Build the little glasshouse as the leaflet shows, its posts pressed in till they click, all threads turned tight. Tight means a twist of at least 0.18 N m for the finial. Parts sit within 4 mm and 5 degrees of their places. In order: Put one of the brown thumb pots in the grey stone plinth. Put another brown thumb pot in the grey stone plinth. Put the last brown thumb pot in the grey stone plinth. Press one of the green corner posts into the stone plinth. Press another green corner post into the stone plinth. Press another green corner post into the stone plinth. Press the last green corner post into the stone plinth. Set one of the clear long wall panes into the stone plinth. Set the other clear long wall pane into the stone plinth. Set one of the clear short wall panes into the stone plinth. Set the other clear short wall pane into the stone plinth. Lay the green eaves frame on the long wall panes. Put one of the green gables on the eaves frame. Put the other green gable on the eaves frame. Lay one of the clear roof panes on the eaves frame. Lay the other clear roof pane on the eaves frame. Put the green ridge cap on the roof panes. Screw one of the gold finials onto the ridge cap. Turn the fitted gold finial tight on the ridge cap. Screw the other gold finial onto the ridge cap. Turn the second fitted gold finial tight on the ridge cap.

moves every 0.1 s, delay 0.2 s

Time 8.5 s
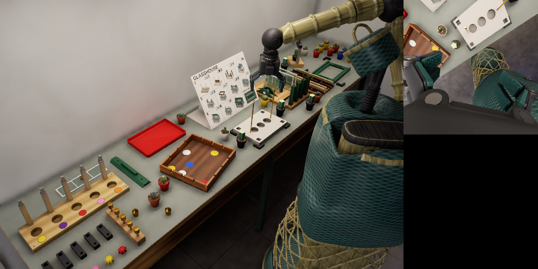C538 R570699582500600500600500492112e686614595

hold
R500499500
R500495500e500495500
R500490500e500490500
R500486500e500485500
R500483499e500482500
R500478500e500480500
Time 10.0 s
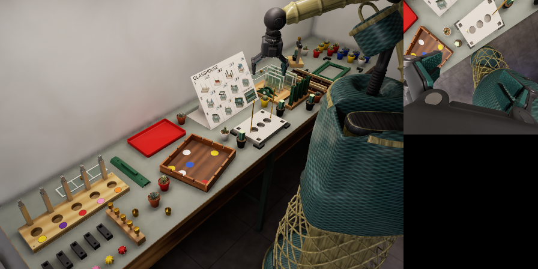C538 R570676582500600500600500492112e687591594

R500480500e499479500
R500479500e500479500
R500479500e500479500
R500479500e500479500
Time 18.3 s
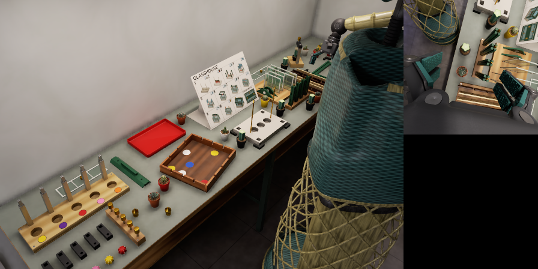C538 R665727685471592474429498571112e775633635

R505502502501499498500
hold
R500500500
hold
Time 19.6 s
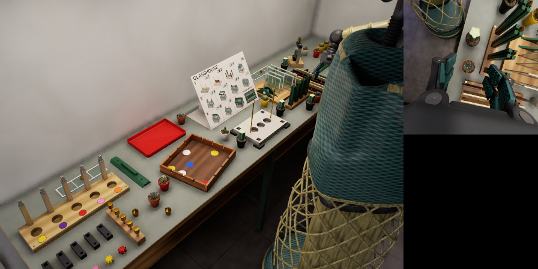C538 R669747686476594475428500569068e773644638

R500510499
hold
hold
hold
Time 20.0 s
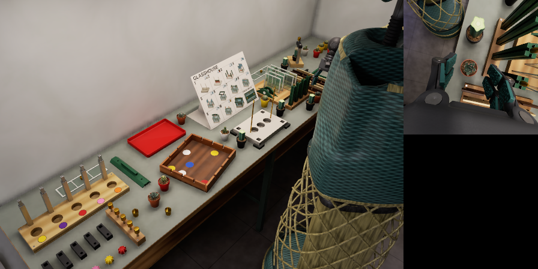C538 R669754686476594475428500569068e772647639

hold
hold
R499509499
R498519499
R498527499
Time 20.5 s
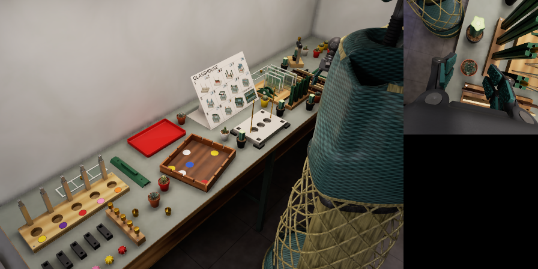C538 R669754686476594475428500569068e772647638

R498530500501501500500e494518504
R499526499e497516502
R500519499e497512502
R500510499
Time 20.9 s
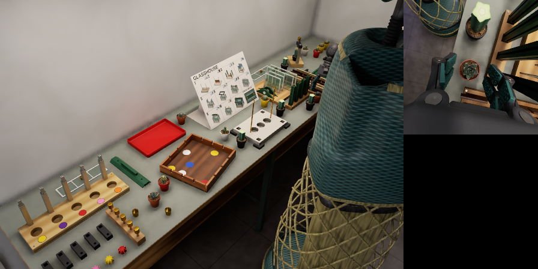C538 R668766686476594476428500570068e769654640

hold
hold
R500499500500500500477
hold
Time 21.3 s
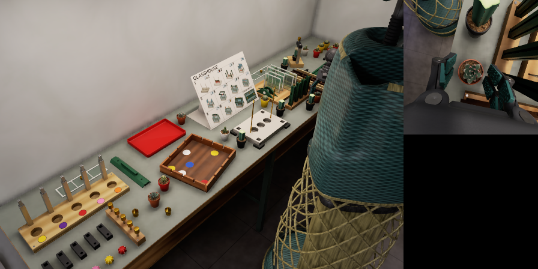C538 R669770685476594476428500570068e769656640

hold
hold
R499499500
R500494500
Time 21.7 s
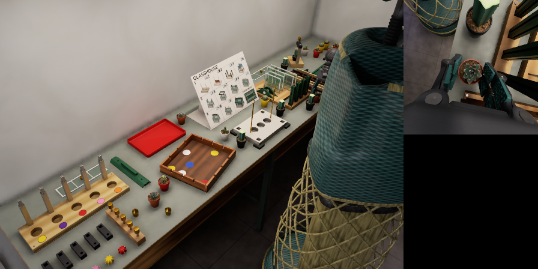C538 R669770686476594476428500570048e769656640

R500487500
R500480500
R499477500
R499481500e503490498
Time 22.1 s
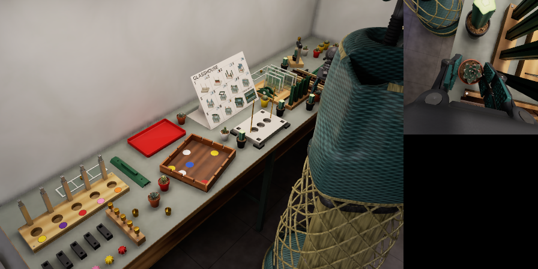C538 R669766686476594476428500570048e769654640

R500486500e503494498
R500492500e502499499
R500497500
hold
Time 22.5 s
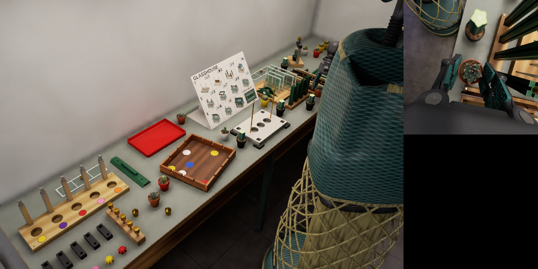C538 R669759686476594476429500570048e771649639

hold
R500490500
R502479499
R505466498500502500500
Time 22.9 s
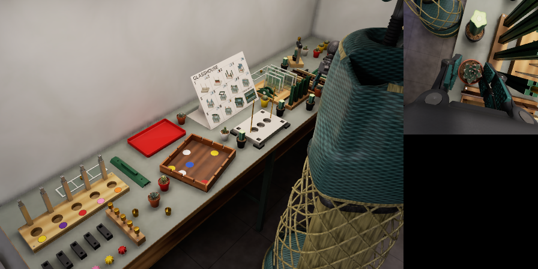C538 R669757686476594476429500570048e771649639

R509458496500504500500e515476489
R518456494500505500500e523475483
R526458491500507500500e530475477
R533462489500508500500e535477472
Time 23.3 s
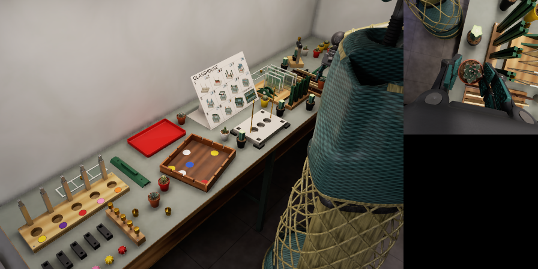C538 R672743684475594477431499573048e776641636

R539468486499509500500e538481468
R543476485499510500500e540488465
R545481485499509499500e540492463
R548486484499509499500
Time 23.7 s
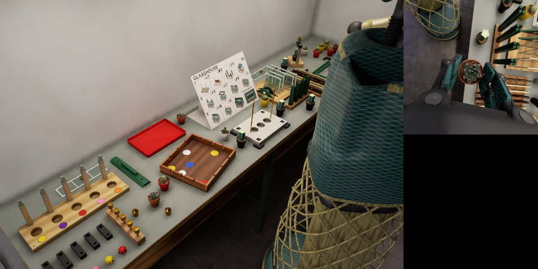C538 R690727678472594482443499582048e795630620

R548490484500509500500
R548494483500509500500
R547496483499508499500e533504459
R541498486499506499500
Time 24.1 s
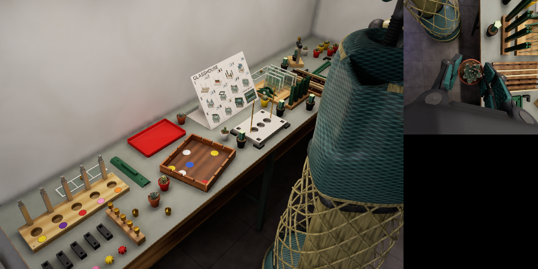C538 R711722671470594486455499589048e811628602

R534500489500504500500
R525500492500502500500
R518500494499501499500
R509499497499501499500
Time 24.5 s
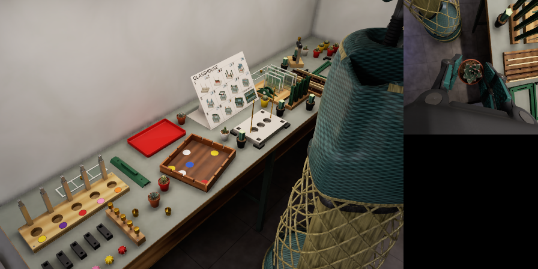C538 R726722666469594488461499592048e820630590

R502499499
hold
hold
hold
hold
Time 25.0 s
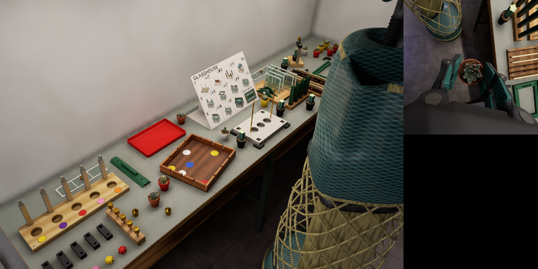C538 R729721665469594487462500593048e823630586

hold
R498499500
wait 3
B500500497
B500500488
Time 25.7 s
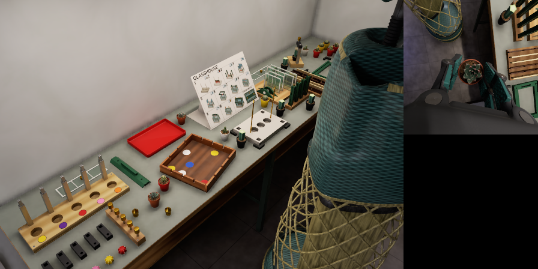C538 R729721665469594487462500593048e822630586

B500500475
R501499499 B500500463
R502499498 B500500452
B500500442
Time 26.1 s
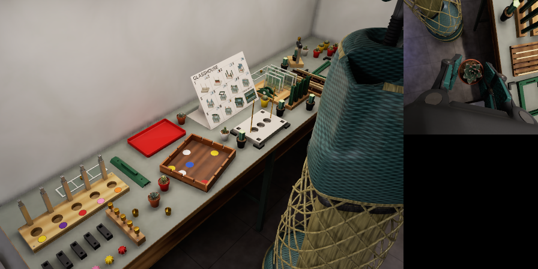C538 R739721660469594489469500595048e827630574

R500499499 B500500434
R500499499 B500500429
B500500426
B500500425
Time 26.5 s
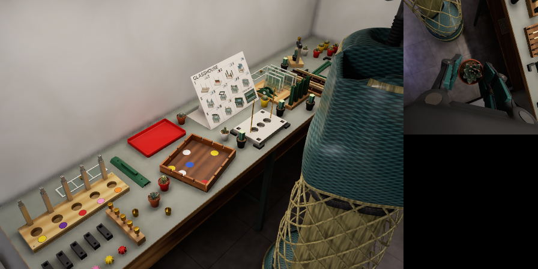C538 R767721640467594496488500599048e836630539

B500500427
B500500431
B500500438
B500500447
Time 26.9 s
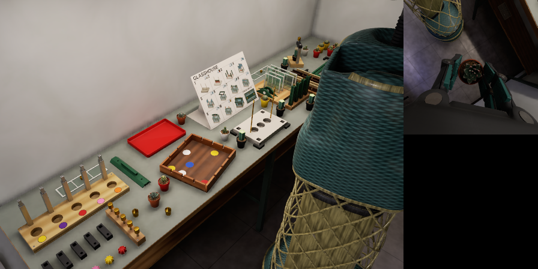C538 R790721615467594503508500600048e838630507

B500500457
R498500502 B500500468
B500500481
R499500502 B499500493
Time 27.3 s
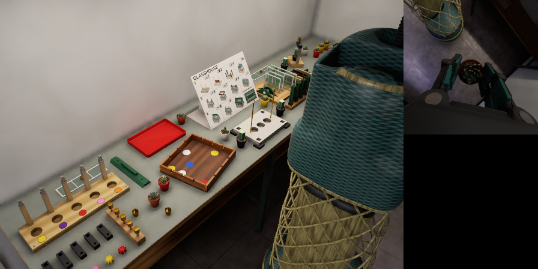C538 R805721592467594508524500597048e834630473

R499499503 B494500500
B487500501
B479500501
B471500500
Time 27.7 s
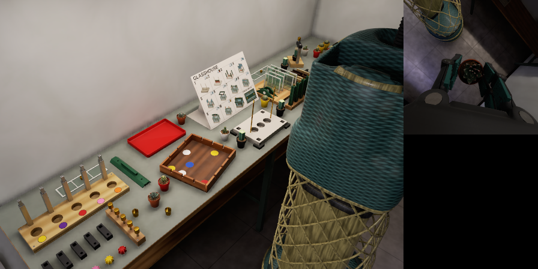C538 R805722590467594508525500597048e833630470

B463500500
B456500500
B450500501
R498499499 B444500501
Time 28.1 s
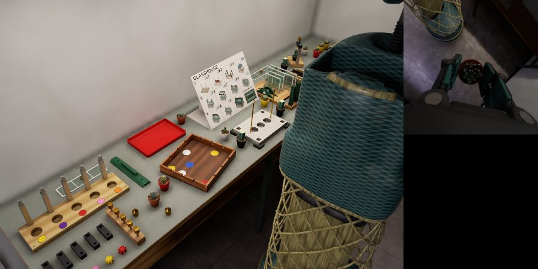C538 R796722579468594508525500597048e825630461

B439500500
B436500500
B433500500
B431500500
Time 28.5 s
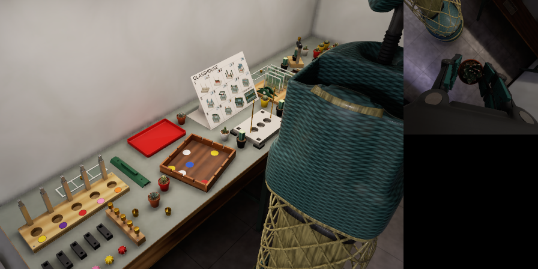C538 R777722557468594508525500597048e805630438

B430500499
B431500499
B431500500
B434500500
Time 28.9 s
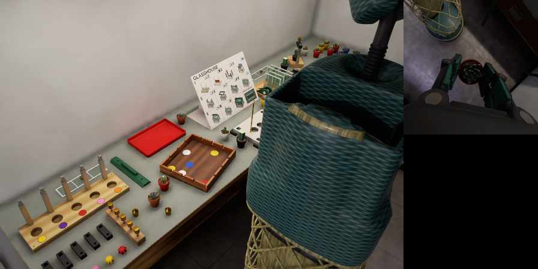C538 R756721534468594508525500597048e785630415

B437500500
B441500500
B446500500
B452500500
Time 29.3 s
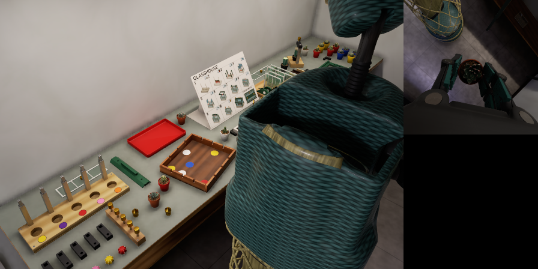C538 R738721513468594508525500597048e766630394

B459500500
B466500500
B473500500
B481500500
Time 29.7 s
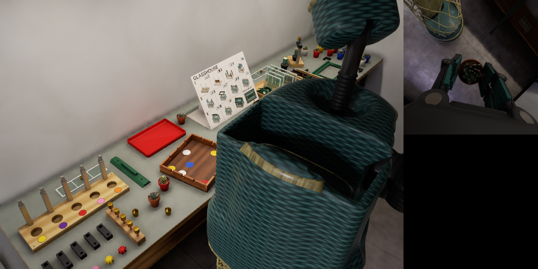C538 R726721499468594508525500597048e754630380

B490500500
B497500501
B500500506
B501500515
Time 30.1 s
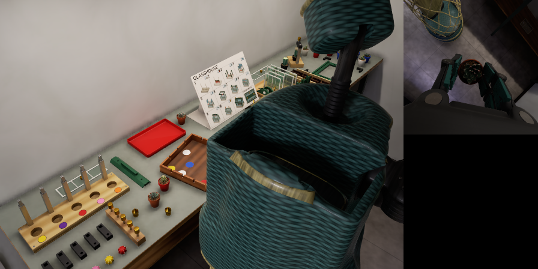C538 R722721495468594508525500597048e750630376

B500500524
R498499502 B500500533
B500500540
B500500547
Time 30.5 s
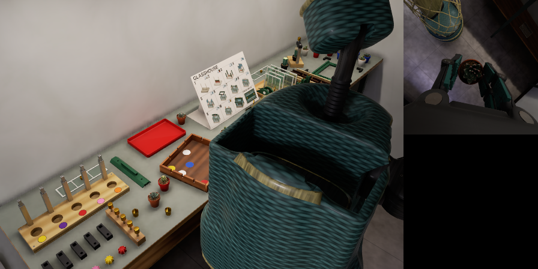C538 R716721505467594506518500598048e753630388

B500500554
B501500561
R498499501 B500500566
B500500571
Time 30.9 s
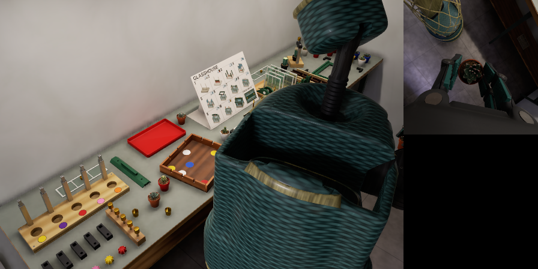C538 R700721528467594501502500600048e755630418

B500500575
B500500578
B500500580
B500500581
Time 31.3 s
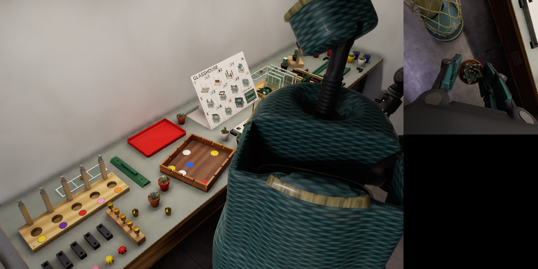C538 R671721554467594493479500598048e749630460

R498499500 B500500581
R498499500 B500500581
R499499500501499500500 B500500580
B500500577
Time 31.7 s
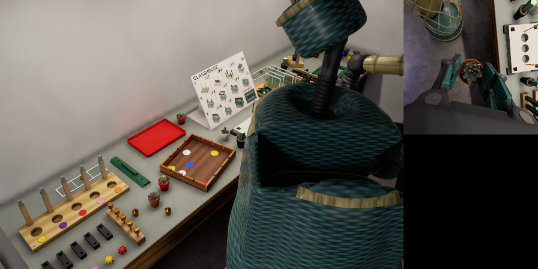C538 R633721575470594485456500590048e732630503

B500500574
B500500570
B500500565
R500499499500501500500 B500500560
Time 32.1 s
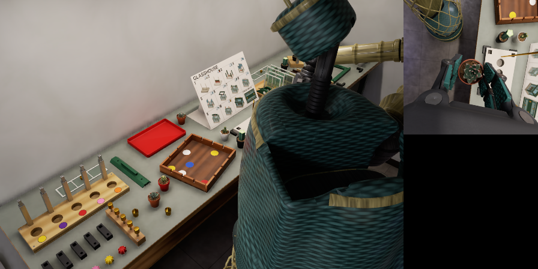C538 R596721585474594479436500577048e708630537

B500500554
B500500547
B500500539
R501500499 B500500531
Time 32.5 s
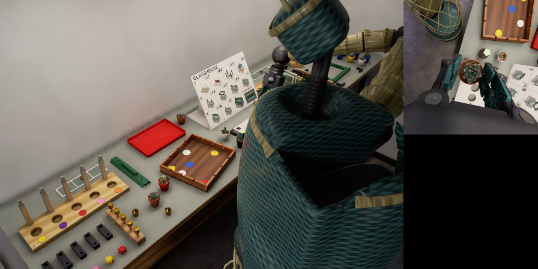C538 R567721587478594475424500566048e686630559

B500500523
R501499499 B500500514
R501499499 B500500506
hold
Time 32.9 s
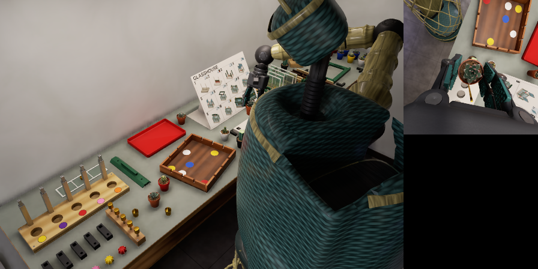C538 R555722586480594474420500560048e676630567

hold
R500499500
hold
hold
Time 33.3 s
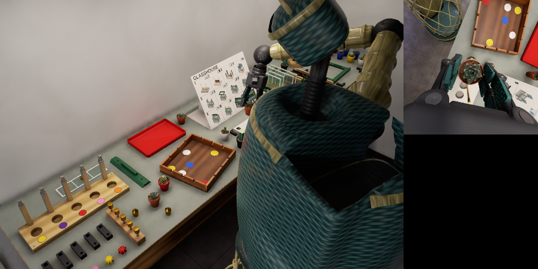C538 R554721586480594474420500560048e675630567

R500489500
R501478502500501500500
R504467508500504500500
R510464516500506500500
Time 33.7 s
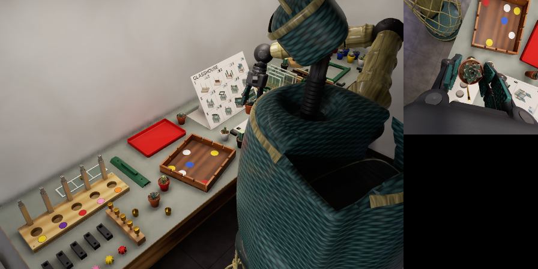C538 R555717587480594474420499560048e677628566

R517475530500507500500e514498491
R523492541500508500500e512506494
R524508543500506500500e507510498
R522519538500504500500e503511501
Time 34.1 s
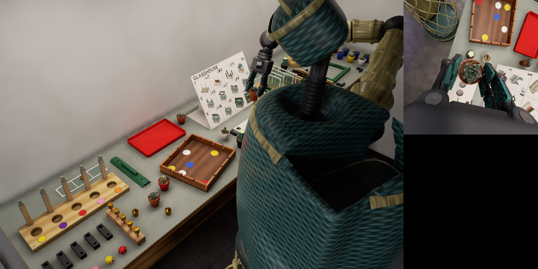C538 R561706596477594476426499567048e681626563

R513534523e499513504
R504547508e495516507
R500554501e491516509
R499555499e491517509
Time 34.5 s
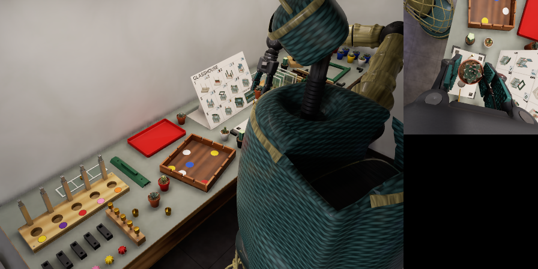C538 R568720610476594477429499571048e682633564

R500555499e490517509
R500553499e489517509
R499546499e490516508
R499538498e491515507
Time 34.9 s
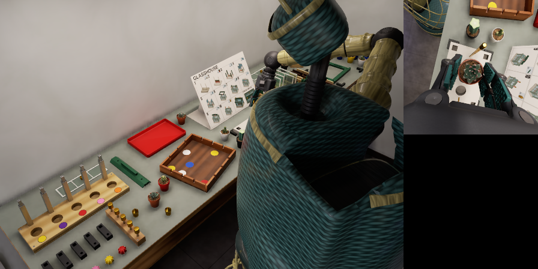C538 R569744610476594476429500571048e677640568

R500529499e493511505
R500521499e496509503
R499510499
hold
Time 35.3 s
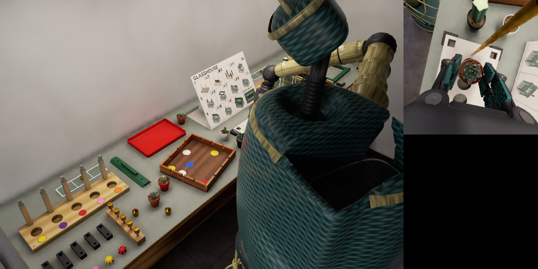C538 R569757610476594477429499571048e674645570

hold
hold
R497503497
R495508495499501500500
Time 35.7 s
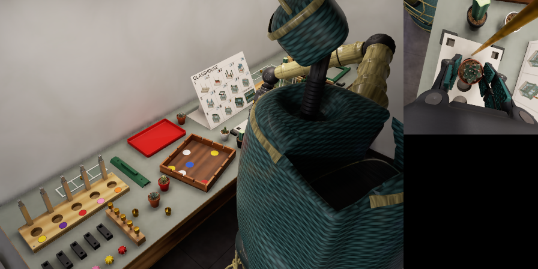C538 R568759610476594477429499571048e674646570

R496512496
R498513498500500500500
R500513499
R501513499
